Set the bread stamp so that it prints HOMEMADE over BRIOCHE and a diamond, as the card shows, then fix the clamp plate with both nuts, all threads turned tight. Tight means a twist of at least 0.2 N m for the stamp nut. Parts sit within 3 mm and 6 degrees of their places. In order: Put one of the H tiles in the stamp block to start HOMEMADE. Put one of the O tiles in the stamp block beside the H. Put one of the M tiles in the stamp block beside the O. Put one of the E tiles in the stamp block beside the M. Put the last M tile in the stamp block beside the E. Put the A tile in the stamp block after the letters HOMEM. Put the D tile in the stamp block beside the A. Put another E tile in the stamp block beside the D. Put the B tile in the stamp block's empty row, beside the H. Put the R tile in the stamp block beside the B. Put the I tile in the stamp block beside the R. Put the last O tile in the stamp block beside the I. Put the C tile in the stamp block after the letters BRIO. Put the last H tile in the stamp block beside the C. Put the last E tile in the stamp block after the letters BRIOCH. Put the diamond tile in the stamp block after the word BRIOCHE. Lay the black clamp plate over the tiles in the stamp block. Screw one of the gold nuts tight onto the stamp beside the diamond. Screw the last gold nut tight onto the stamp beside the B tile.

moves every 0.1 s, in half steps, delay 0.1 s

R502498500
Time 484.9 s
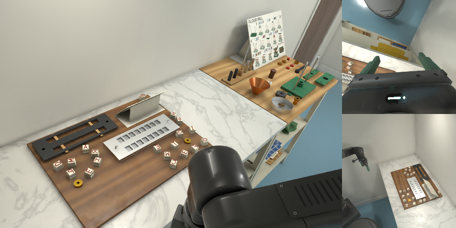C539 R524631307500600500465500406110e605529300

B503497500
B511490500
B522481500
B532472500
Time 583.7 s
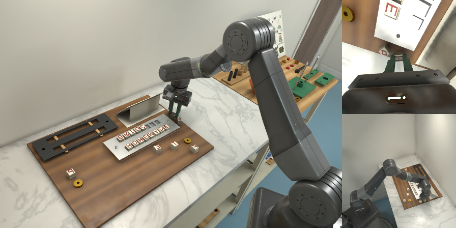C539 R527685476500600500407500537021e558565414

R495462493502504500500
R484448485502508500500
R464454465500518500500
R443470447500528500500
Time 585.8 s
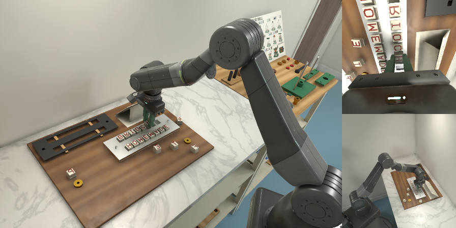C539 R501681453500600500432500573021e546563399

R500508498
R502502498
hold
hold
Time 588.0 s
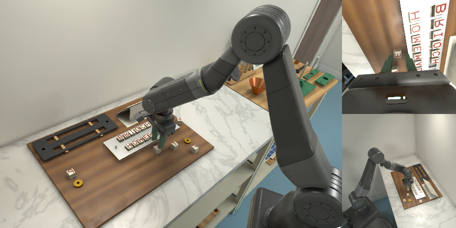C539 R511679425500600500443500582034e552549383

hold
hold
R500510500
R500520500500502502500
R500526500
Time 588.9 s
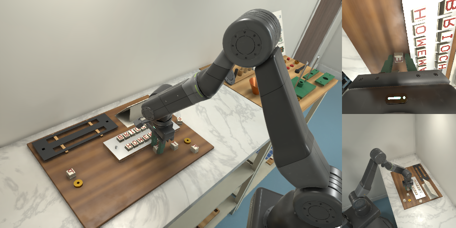C539 R511685425500600500443500582028e549552385

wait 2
R500496498
R500490500500494500500
R501480504500484500500
R500464512500462500500
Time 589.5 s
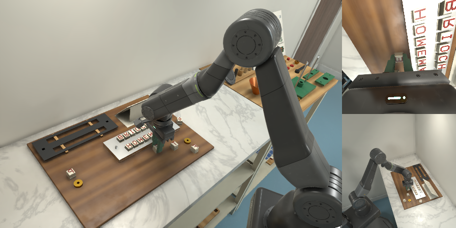C539 R511684425500600500442500581021e549552385

R496450520500438500500
R495454526500424500500
R497470530500416500500
R497486530500414500500
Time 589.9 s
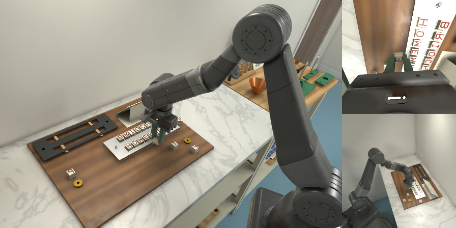C539 R510676429500600500414500551021e553549384

R495496528500412500500
R495498528500412500500
R497498530500412500500
R497498528500414500500
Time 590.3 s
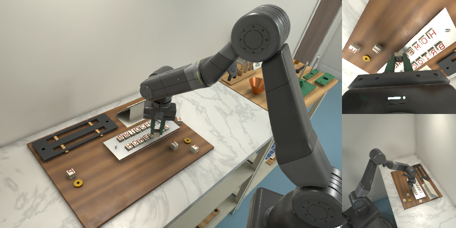C539 R509674436500600500401500488021e553550387

R495500528500414500500
R497498528500412500500
R497498528500412500500
R495498528500412502500
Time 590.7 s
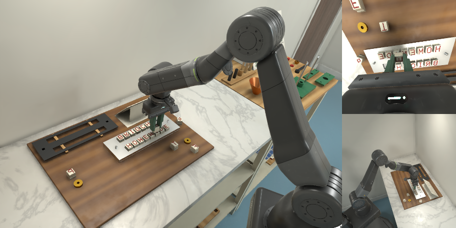C539 R508674442500600500428500431021e552552391

R495500528500412500500
R497498530500412500500
R497498528502412500500
R497500528502414502500
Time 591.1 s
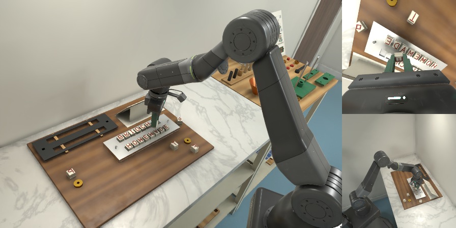C539 R507674449500600499486500401021e551555395

R495502528500414500500
R495506526500418500500
R496510522500428500500
R499508514500452500500
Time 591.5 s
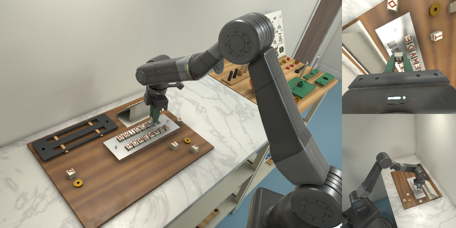C539 R506675455500600500547500412021e550558398

R499504506502474500500
R500500500
R500498498500496500500
hold
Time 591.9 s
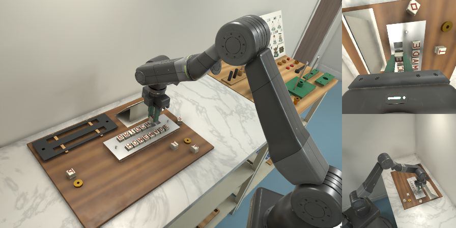C539 R505677457500600500567500426021e549560400

hold
R502508498500500502500
R502516498500498502500
R502522498
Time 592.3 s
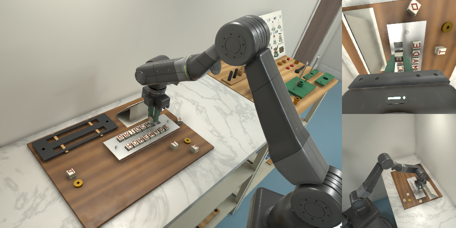C539 R505677457500600500568500426021e549561400

R500520498
R501518496
R503516496
hold
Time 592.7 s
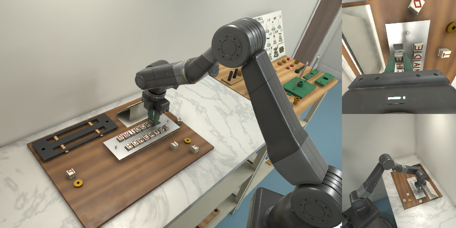C539 R505682457500600500568500427021e548563401

hold
hold
hold
R500500498500500498513
hold
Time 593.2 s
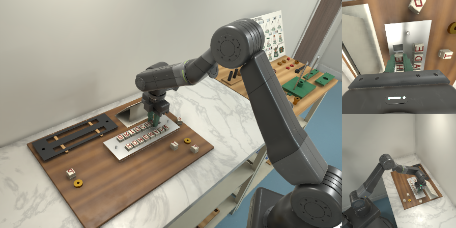C539 R505683457500600500568500427021e548563402

hold
hold
hold
hold
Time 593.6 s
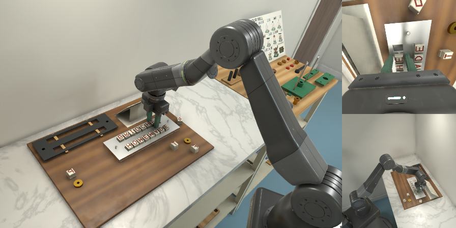C539 R505683457500600500568500427034e547564402

R502496498
R502492498
R502488498
R510478502500506502500
R525472509500516502500
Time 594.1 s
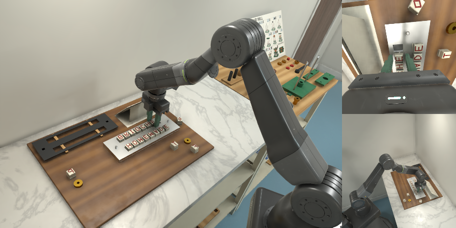C539 R506682457500600500568500427034e548563401

R561476521500536500500
R592486533500556498500
R609500540500564500500
R603506539500562500500
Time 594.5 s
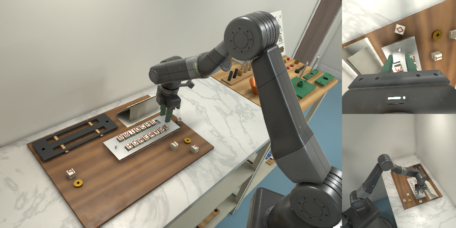C539 R520678463500600500542500409034e555558403

R573506526500546498500
R538502513500524498500
R516500503500510500500
hold
